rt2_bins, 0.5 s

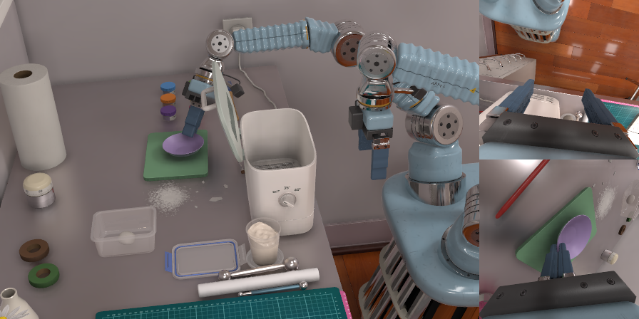R 707 -107 788, 42 45 -79, 28 77 58, 5. L 349 258 908, 0 0 -100, 0 100 0, 94. Camera 668 1432 1719, -4 -83 -55, -99 9 -6

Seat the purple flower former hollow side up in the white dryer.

0 124 130 148 128 129 129 243 128 128 128 128 128 128 0
